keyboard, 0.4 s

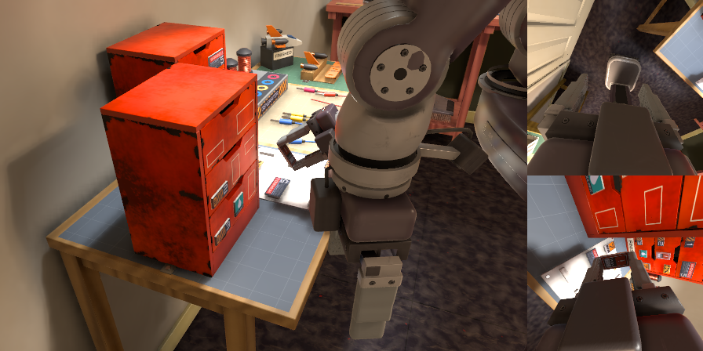R 54 448 746, -76 59 26, -54 -80 26, 49. L 86 320 289, 0 100 0, -6 0 100, 94. Base. Camera 591, 0 56 83, 100 1 0

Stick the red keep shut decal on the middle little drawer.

R> a32 r19 s69 i7 e1 j14 x10 L> s1
